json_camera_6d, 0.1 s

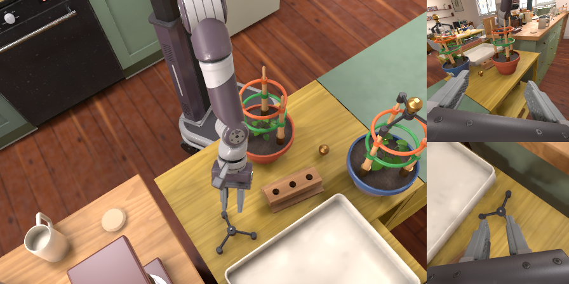R 49 162 1012, 3 86 51, -98 -8 19, 29. L 292 -470 1192, -27 92 -27, -83 -9 55, 94. Base. Camera 1876, -12 -49 -86
{"right": {"position": [0.049, 0.162, 1.012], "rotation": [-0.205, 0.508, -0.836, -0.978, -0.078, 0.193], "gripper": 0.029}, "left": {"position": [0.292, -0.470, 1.192], "rotation": [-0.479, -0.375, -0.794, -0.834, -0.088, 0.545], "gripper": 0.094}, "base": [0.000, 0.000, 0.000]}

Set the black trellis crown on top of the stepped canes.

{"right": {"position": [0.046, 0.178, 1.019], "rotation": [-0.194, 0.506, -0.840, -0.980, -0.060, 0.190], "gripper": 0.029}, "left": {"position": [0.293, -0.470, 1.192], "rotation": [-0.480, -0.376, -0.793, -0.833, -0.088, 0.546], "gripper": 0.094}, "base": [0.000, 0.000, 0.000]}
